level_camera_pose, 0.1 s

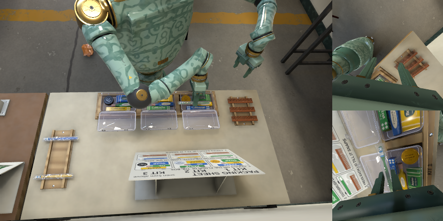R 181 804 452, 2 91 -42, -5 42 91, 19. L 403 751 603, 0 100 -1, 54 0 -84, 60. Base. Camera 883, 5 89 45, 100 -6 0
R545701363502591458495542591019 L601688401500600499554500416060 B500500500

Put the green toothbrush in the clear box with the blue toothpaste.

R551701366503591459495541591009
